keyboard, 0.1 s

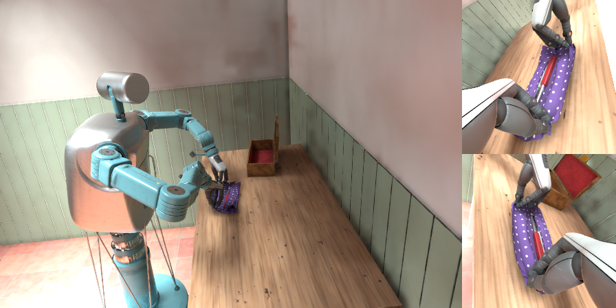R -140 762 1271, -7 100 0, 72 5 69, 0, tips 15 38 125, 21 49 125, 4 47 126. L -123 767 1466, -6 100 1, -70 -4 71, 0, tips 14 -40 126, 24 -50 125, 4 -49 125. Base. Camera 796, -4 39 92, 100 9 0

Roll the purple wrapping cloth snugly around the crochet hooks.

L> r1
